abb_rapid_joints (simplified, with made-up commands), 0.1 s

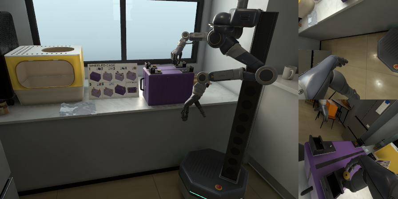R joints 62 75 -90 82 109 -69 -64, 481 -234 968, -1 1 -100, 20 98 1, 28, tips 15 25 125, 24 68 125, 6 69 125, -10 40 65, -21 39 59. L joints -13 -57 17 129 0 -63 -1, 128 305 812, -44 26 -86, -90 -4 44, 96, tips 15 12 123, 21 -106 124, 4 -106 125, -13 -107 122, -28 -104 102. Torso joints 638. Base. Camera -150 1357 1392, 44 -80 -41, -87 -50 3
T_ROB_R: MoveAbsJ [61.7,74.9,-90.0,82.3,108.7,-69.5,-64.4], v10, fine, tool0;
T_ROB_R: g_MoveTo 28.1;
T_ROB_R: Set_thumb [14.8,25.3,124.5];
T_ROB_R: Set_index [23.6,68.2,125.1];
T_ROB_R: Set_middle [6.0,68.6,125.0];
T_ROB_R: Set_ring [-9.7,40.1,65.3];
T_ROB_R: Set_little [-21.4,39.1,58.9];
T_ROB_L: MoveAbsJ [-13.1,-57.0,17.1,128.8,0.0,-62.9,-1.2], v10, fine, tool0;
T_ROB_L: g_MoveTo 96.0;
T_ROB_L: Set_thumb [15.1,12.1,123.1];
T_ROB_L: Set_index [21.1,-105.7,124.2];
T_ROB_L: Set_middle [4.0,-106.2,125.3];
T_ROB_L: Set_ring [-12.5,-106.9,121.6];
T_ROB_L: Set_little [-28.1,-104.4,102.2];
Set_torso [638.3];
Set_base [0.0,0.0,0.0];

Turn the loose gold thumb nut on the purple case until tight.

T_ROB_R: MoveAbsJ [52.5,75.3,-87.6,70.1,113.1,-84.8,-86.9], v500, fine, tool0;
T_ROB_R: g_MoveTo 28.2;
T_ROB_R: Set_thumb [14.9,25.3,124.6];
T_ROB_R: Set_index [23.3,68.2,124.8];
T_ROB_R: Set_middle [6.0,67.8,125.0];
T_ROB_R: Set_ring [-9.8,40.1,65.0];
T_ROB_R: Set_little [-21.2,39.3,59.5];
T_ROB_L: MoveAbsJ [-13.1,-57.0,17.1,128.8,0.1,-62.9,-1.2], v10, fine, tool0;
